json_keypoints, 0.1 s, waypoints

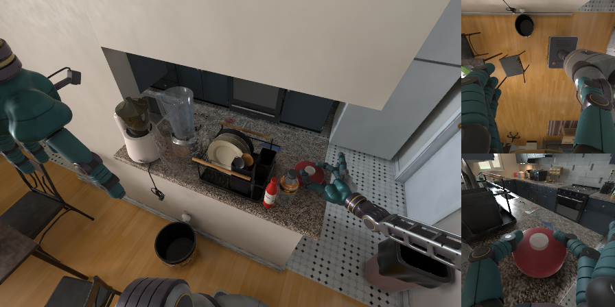R 830 -63 72, 62 75 -24, 77 -64 0, 75, tips 0 -53 232, 37 164 207, 0 50 235, -37 164 207. L 180 482 552, 0 0 -100, 0 -100 0, 202, tips 0 120 232, 37 -117 234, 0 -117 234, -37 -117 234. Camera 47 33 951, 61 27 -75, 41 -91 0
{"right": {"points": [756.0, -152.3, 101.2, 793.9, -32.3, 72.4, 867.0, -93.1, 72.4], "thumb": [0.0, -53.0, 232.1], "index": [36.8, 163.7, 206.7], "middle": [0.0, 50.5, 234.5], "ring": [-36.8, 163.7, 206.8]}, "left": {"points": [179.8, 482.4, 671.9, 179.5, 371.4, 552.0, 179.6, 593.1, 551.8], "thumb": [0.0, 119.6, 231.8], "index": [36.8, -116.9, 234.5], "middle": [0.0, -116.9, 234.5], "ring": [-36.8, -116.9, 234.5]}}

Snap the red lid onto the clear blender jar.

{"right": {"points": [756.2, -150.8, 84.7, 794.8, -31.1, 55.5, 867.6, -92.5, 55.4], "thumb": [0.0, -53.2, 232.0], "index": [36.9, 163.8, 206.6], "middle": [0.0, 51.1, 234.4], "ring": [-36.9, 163.8, 206.6]}, "left": {"points": [178.4, 482.0, 671.9, 178.3, 371.0, 552.0, 178.3, 592.7, 551.8]}}
